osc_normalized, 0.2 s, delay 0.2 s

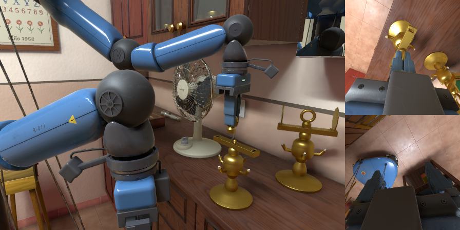R 384 -355 114, 8 -7 -99, 3 -100 7, 94. L 618 -77 227, 1 0 -100, 75 66 0, 7. Base. Camera 392 -633 389, 12 96 -25, 99 -12 0

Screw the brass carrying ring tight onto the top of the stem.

[0.000, 0.000, 0.000, 0.000, 0.000, 0.000, -1.00, 0.004, -0.008, -0.044, -0.011, 0.004, 0.000, 1.00, 0.000, 0.000, 0.000]
